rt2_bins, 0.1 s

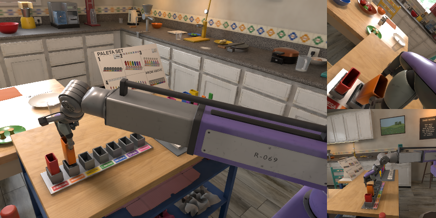R 709 401 132, 2 -1 -100, 100 3 2, 22, tips 14 16 122, 15 73 123, 7 32 70, -8 29 65, -17 31 57. Base. Camera 25 564 589, 69 -57 -46, -62 -78 4

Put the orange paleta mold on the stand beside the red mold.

0 128 129 126 129 130 130 235 128 128 128 128 128 128 128 128 128 128 128 128 128 128 128 128 128 128
